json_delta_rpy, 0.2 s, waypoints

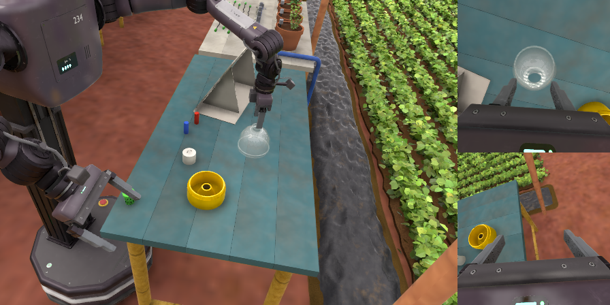R 465 -316 230, 67 21 -71, 10 -98 -20, 110. L 604 304 135, 0 0 -100, 38 -93 0, 62. Base. Camera 763 -652 802, -19 73 -66, 94 33 10

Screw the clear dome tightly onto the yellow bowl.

{"right": {"position": {"x": 0.3, "y": -0.7, "z": -0.1}, "rotation": {"roll": -0.2, "pitch": 0.0, "yaw": -0.3}}, "left": {"position": {"x": -0.6, "y": 0.3, "z": -2.7}, "rotation": {"roll": 0.1, "pitch": 0.0, "yaw": -0.3}}, "base": {"forward": -0.7, "left": 0.4, "turn_left": 0.0}}
